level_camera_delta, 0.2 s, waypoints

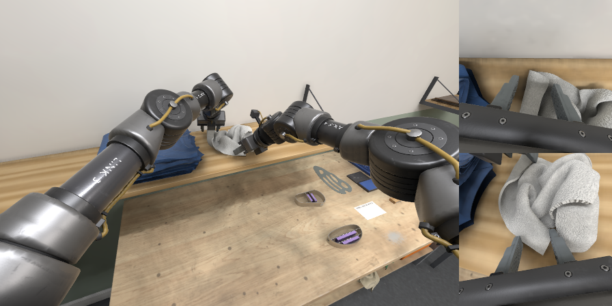R 47 394 602, -47 70 54, 75 0 66, 46. L -88 385 757, -14 79 60, 99 7 13, 56. Base. Head 17 34. Camera 905, 0 56 83, 100 0 0

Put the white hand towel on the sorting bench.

R498510502500500500500 L500512503500500500500 B500500500 E499500
